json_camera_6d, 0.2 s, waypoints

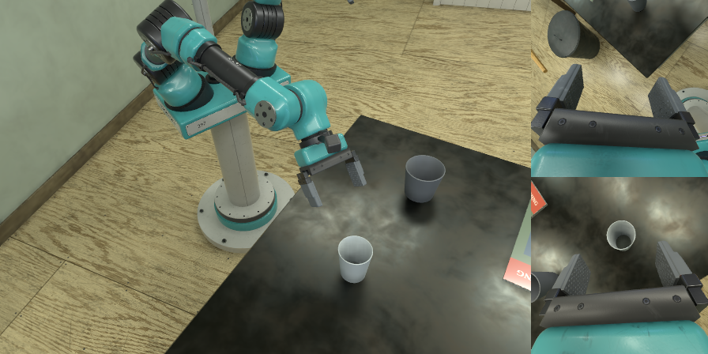R 143 27 792, 39 92 5, -88 39 -27, 94. L 261 -479 997, 43 90 10, -83 36 42, 94. Camera 813, -10 -69 -72
{"right": {"position": [0.143, 0.027, 0.792], "rotation": [0.271, -0.058, -0.961, -0.882, 0.386, -0.272], "gripper": 0.094}, "left": {"position": [0.261, -0.479, 0.997], "rotation": [-0.342, 0.262, -0.903, -0.834, 0.359, 0.420], "gripper": 0.094}}

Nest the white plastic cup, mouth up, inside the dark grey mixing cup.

{"right": {"position": [0.153, 0.047, 0.794], "rotation": [0.235, -0.039, -0.971, -0.895, 0.381, -0.232], "gripper": 0.094}, "left": {"position": [0.261, -0.479, 0.997], "rotation": [-0.342, 0.262, -0.903, -0.834, 0.358, 0.420], "gripper": 0.094}}
